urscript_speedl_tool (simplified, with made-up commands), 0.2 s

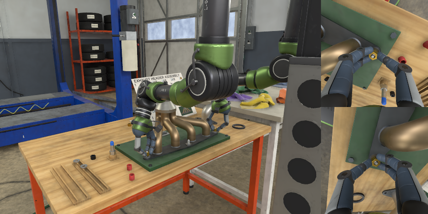R 269 404 1119, -16 98 8, -91 -18 39, 9, tips 0 -13 144, 12 13 146, -12 13 146. L -61 404 857, 10 99 13, -57 16 -80, 8, tips 0 13 144, 12 -11 146, -12 -15 145. Base. Camera 453, 0 25 97, 100 1 0

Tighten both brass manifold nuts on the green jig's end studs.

right: speedl(in_tool([0.007, 0.003, 0.001, 0.00, -0.38, 1.81]), a=5)
right: rq_move(255)
right: set_thumb([0.000, 0.000, 0.000])
right: set_index([0.000, 0.000, 0.000])
right: set_middle([0.000, 0.000, 0.000])
left: speedl(in_tool([-0.007, -0.003, 0.001, -0.06, 0.31, 2.00]), a=5)
left: rq_move(255)
left: set_thumb([0.000, 0.000, 0.000])
left: set_index([0.000, 0.000, 0.000])
left: set_middle([0.000, 0.000, 0.000])
set_base([0.000, 0.000, 0.00])
